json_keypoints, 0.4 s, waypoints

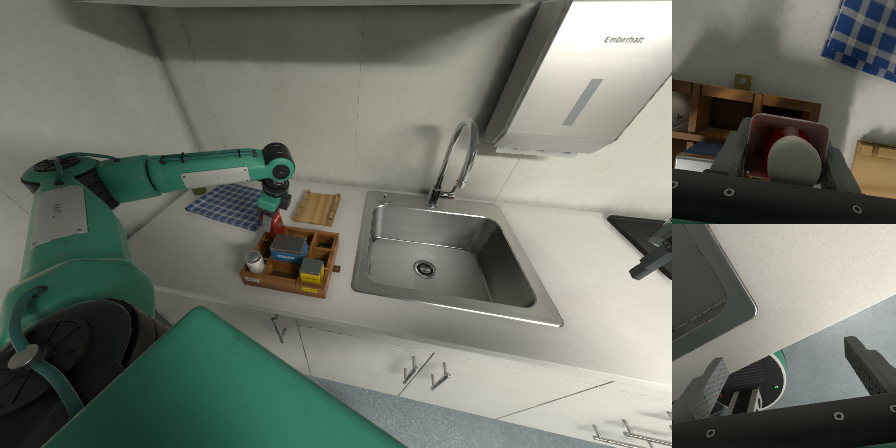R 609 -390 215, 0 0 -100, 0 -100 0, 110. L 472 462 107, -9 27 -96, 95 30 0, 54. Base. Camera 121 39 559, 65 36 -67, 49 -87 0
{"right": {"points": [608.9, -390.0, 335.4, 608.9, -324.8, 215.6, 608.8, -454.8, 215.3]}, "left": {"points": [482.0, 428.8, 222.1, 507.0, 472.8, 107.2, 436.4, 450.4, 107.1]}, "base": [0.0, 0.0, 0.000]}

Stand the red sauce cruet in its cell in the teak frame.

{"right": {"points": [611.6, -388.5, 336.0, 611.3, -323.3, 216.1, 611.2, -453.3, 215.9]}, "left": {"points": [484.6, 430.7, 219.4, 504.6, 473.1, 104.4, 443.6, 453.7, 104.4]}, "base": [0.4, -0.1, 0.000]}
